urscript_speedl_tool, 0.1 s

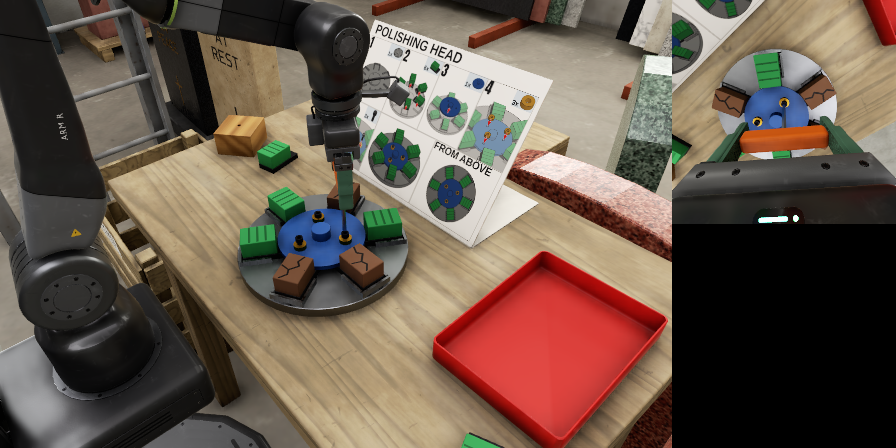R -20 467 670, 0 100 0, 11 0 -99, 95. Base. Camera 631, -4 64 77, 100 6 0

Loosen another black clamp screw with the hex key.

speedl(in_tool([-0.004, -0.001, -0.004, 0.02, -0.01, 2.11]), a=5)
rq_move(57)
set_base([0.000, 0.000, 0.00])
